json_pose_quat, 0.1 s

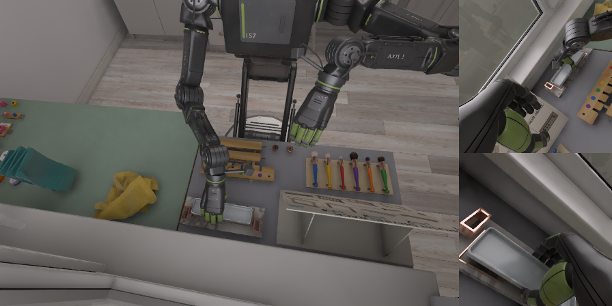R 606 -70 48, 1 0 -100, 100 2 1, 50, tips 15 14 124, 21 79 125, 4 80 125, -12 79 122, -28 75 109. L 411 145 291, 0 0 -100, -92 39 0, 38, tips 15 -20 125, 21 -73 125, 4 -73 126, -12 -74 122, -27 -76 109. Base. Camera 819 71 871, -46 -17 -87, -20 98 -8
{"right": {"position": [0.606, -0.070, 0.048], "rotation": [0.002, 0.701, 0.713, 0.003], "gripper": 0.050, "thumb": [0.015, 0.014, 0.124], "index": [0.021, 0.079, 0.125], "middle": [0.004, 0.080, 0.125], "ring": [-0.012, 0.079, 0.122], "little": [-0.028, 0.075, 0.109]}, "left": {"position": [0.411, 0.145, 0.291], "rotation": [0.000, 0.550, -0.835, 0.001], "gripper": 0.038, "thumb": [0.015, -0.020, 0.125], "index": [0.021, -0.073, 0.125], "middle": [0.004, -0.073, 0.126], "ring": [-0.012, -0.074, 0.122], "little": [-0.027, -0.076, 0.109]}, "base": [0.000, 0.000, 0.000]}

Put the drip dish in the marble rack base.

{"right": {"position": [0.605, -0.070, 0.043], "rotation": [0.002, 0.695, 0.719, -0.004], "gripper": 0.035, "thumb": [0.015, 0.043, 0.117], "index": [0.020, 0.063, 0.123], "middle": [0.004, 0.070, 0.123], "ring": [-0.012, 0.075, 0.121], "little": [-0.027, 0.076, 0.109]}}
